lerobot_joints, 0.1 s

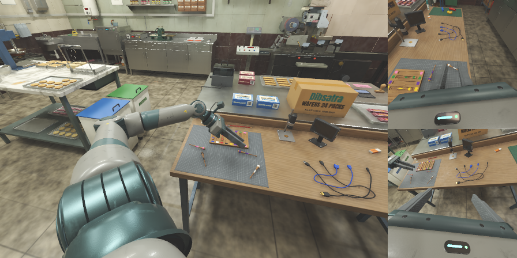R joints 58 39 -44 113 -103 70 24, 652 -76 275, 37 69 -62, 66 -66 -34, 128. L joints 1 72 -1 102 -72 49 -34, 595 463 160, 59 -57 -58, -61 -78 16, 32. Torso joints 720. Camera 101 76 660, 43 69 -58, 85 -53 0
{"right_j1.pos": 58.5, "right_j2.pos": 39.0, "right_j3.pos": -43.7, "right_j4.pos": 112.8, "right_j5.pos": -103.2, "right_j6.pos": 69.6, "right_j7.pos": 23.8, "right_grip.pos": 100, "left_j1.pos": 0.9, "left_j2.pos": 72.3, "left_j3.pos": -1.4, "left_j4.pos": 101.8, "left_j5.pos": -71.8, "left_j6.pos": 48.8, "left_j7.pos": -34.5, "left_grip.pos": 25, "t1.pos": 719.8}

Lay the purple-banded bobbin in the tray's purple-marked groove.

{"right_j1.pos": 58.4, "right_j2.pos": 39.0, "right_j3.pos": -43.6, "right_j4.pos": 112.7, "right_j5.pos": -103.1, "right_j6.pos": 69.5, "right_j7.pos": 23.6, "right_grip.pos": 100, "left_j1.pos": 14.4, "left_j2.pos": 66.0, "left_j3.pos": -8.8, "left_j4.pos": 96.4, "left_j5.pos": -77.1, "left_j6.pos": 58.3, "left_j7.pos": -35.7, "left_grip.pos": 25, "t1.pos": 721.0}
